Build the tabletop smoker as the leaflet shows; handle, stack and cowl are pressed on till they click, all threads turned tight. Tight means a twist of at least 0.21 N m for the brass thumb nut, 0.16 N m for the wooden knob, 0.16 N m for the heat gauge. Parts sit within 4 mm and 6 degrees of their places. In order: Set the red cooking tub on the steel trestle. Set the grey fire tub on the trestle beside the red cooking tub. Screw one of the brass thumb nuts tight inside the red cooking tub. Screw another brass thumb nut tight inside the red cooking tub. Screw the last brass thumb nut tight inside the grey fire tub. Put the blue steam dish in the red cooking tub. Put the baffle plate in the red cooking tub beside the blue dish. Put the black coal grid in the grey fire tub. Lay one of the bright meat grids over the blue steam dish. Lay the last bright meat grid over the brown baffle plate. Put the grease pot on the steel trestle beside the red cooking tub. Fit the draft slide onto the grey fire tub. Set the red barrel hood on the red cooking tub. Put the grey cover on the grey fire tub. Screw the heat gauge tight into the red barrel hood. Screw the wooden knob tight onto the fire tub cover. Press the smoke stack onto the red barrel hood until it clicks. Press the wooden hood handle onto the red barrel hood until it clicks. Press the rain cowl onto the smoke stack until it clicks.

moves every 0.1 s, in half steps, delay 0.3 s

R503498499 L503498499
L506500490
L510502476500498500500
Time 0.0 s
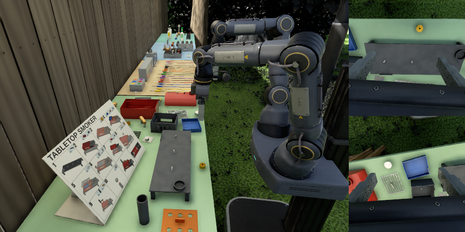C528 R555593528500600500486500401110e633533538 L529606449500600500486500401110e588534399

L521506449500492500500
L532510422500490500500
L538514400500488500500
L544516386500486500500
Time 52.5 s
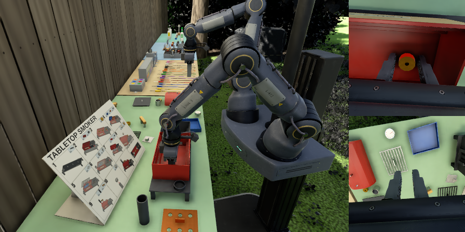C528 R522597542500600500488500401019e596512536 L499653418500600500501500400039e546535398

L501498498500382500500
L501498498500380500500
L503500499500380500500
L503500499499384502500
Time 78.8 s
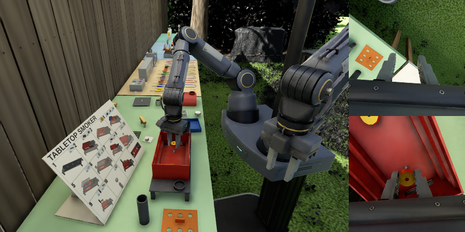C528 R501646446500600500413500550027e515543510 L567597353500600500555500416039e627511395

R502514501
R502512501
R502508501
R501502503
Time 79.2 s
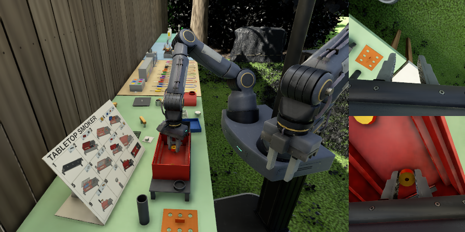C528 R501651446500600500413500550027e513546508 L567597353500600500555500416039e627511395

hold
hold
R501502503500550500500
R501502503500600500500 L502498501
R503502502500620500500
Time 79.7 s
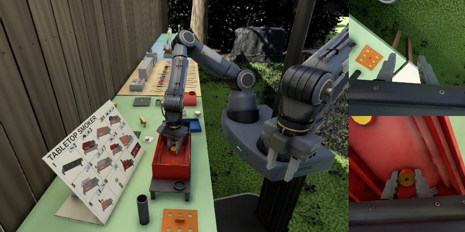C528 R501652445500600500413500550027e513547507 L567597353500600500555500416039e627511395

R503502502500620500500
R503502502500622500500
R504502500500622500500
R504502500498622499500
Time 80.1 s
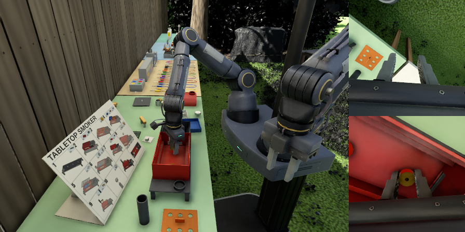C528 R501652446500600500465500594027e515543504 L567597353500600500555500416039e627511395

R505502499498620499500
R505502499500620500500
R504502498500622500500
R504502498498620499500
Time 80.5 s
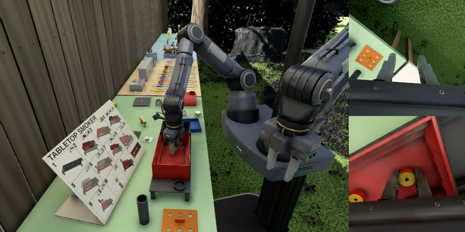C528 R501652446500600500552500586027e520538498 L567597353500600500555500416039e627511395

R502502497498620499500
R502502497500622500500
R502502497500622500500
R500502496498620499500
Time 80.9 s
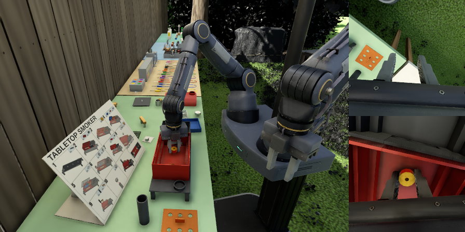C528 R501652446500600500599500513027e525534491 L567597353500600500555500416039e627511395

R500502496497622501500
R500502496499622502500
R499502497498622499500
R499502497497622501500
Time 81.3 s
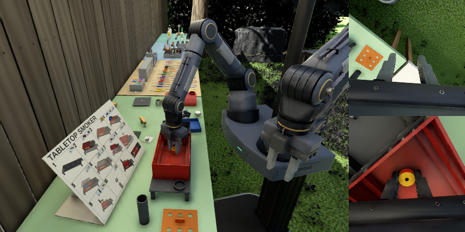C528 R501652446500600500572500431027e531531483 L567597353500600500555500416039e627511395

R499502497499622502500
R498502499499622502500
R498502499499624502500
R498502499500622500500
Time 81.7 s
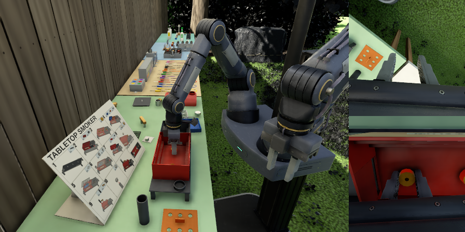C528 R501652446500600500491500400027e537530475 L567597353500600500555500416039e627511395

R497502501500622500500
R499502502499622502500
R499502502500622500500
R499502502500620500500
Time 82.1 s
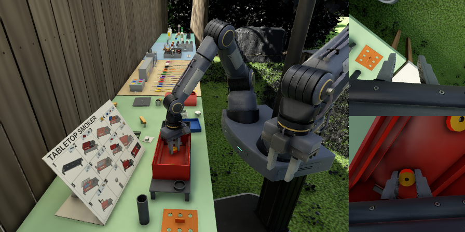C528 R501652445500600500416500446027e544531466 L567597353500600500555500416039e627511395

R501502503500622500500
R501502503500620500500
R502502501500616500500
R502502501500572500500
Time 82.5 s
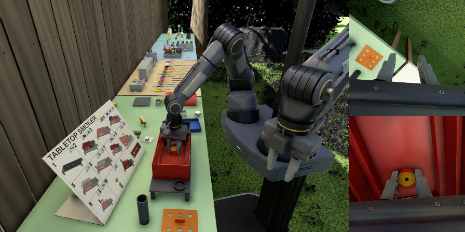C528 R501652446500600500409500541027e552535454 L567597352500600500555500416039e627511395

R502502501500528500500
hold
hold
R502502501500500500511
